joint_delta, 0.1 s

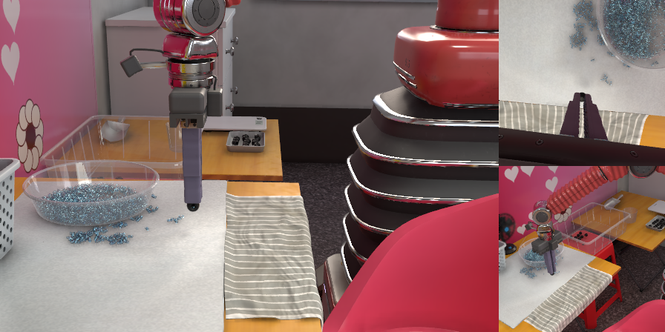R joints -43 75 46 0 59 -138, 576 517 175, 0 0 -100, 1 -100 0, 8. Camera 474 1390 504, 2 -95 -31, -100 -2 1

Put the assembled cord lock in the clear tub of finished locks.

R516474541503485491492
